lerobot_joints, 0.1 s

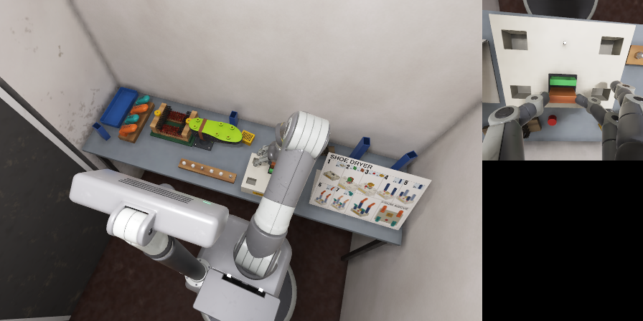R joints 5 38 14 118 -22 31 -84, 523 66 118, -1 4 -100, -10 99 4, 45, tips 0 -35 175, 30 95 176, 0 33 177, -30 95 176. Torso joints 862. Base. Camera -91 -16 1368, 41 18 -90, 38 -92 -1
{"j1.pos": 5.4, "j2.pos": 37.9, "j3.pos": 14.2, "j4.pos": 117.6, "j5.pos": -22.5, "j6.pos": 30.8, "j7.pos": -84.4, "grip.pos": 29, "thumb_x.pos": 0.0, "thumb_y.pos": -35.3, "thumb_z.pos": 175.1, "index_x.pos": 30.3, "index_y.pos": 94.9, "index_z.pos": 175.9, "middle_x.pos": 0.0, "middle_y.pos": 32.8, "middle_z.pos": 177.0, "ring_x.pos": -30.3, "ring_y.pos": 94.8, "ring_z.pos": 175.9, "t1.pos": 861.6, "forward.pos": 0.0, "left.pos": 0.0, "turn_left.pos": 0.0}

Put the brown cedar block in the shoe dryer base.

{"j1.pos": 4.9, "j2.pos": 39.3, "j3.pos": 13.6, "j4.pos": 117.4, "j5.pos": -22.6, "j6.pos": 29.2, "j7.pos": -83.6, "grip.pos": 20, "thumb_x.pos": 0.0, "thumb_y.pos": -5.0, "thumb_z.pos": 164.3, "index_x.pos": 30.3, "index_y.pos": 95.0, "index_z.pos": 175.8, "middle_x.pos": 0.0, "middle_y.pos": -11.3, "middle_z.pos": 158.0, "ring_x.pos": -30.3, "ring_y.pos": 94.9, "ring_z.pos": 175.9, "t1.pos": 861.7, "forward.pos": 0.0, "left.pos": 0.0, "turn_left.pos": 0.0}
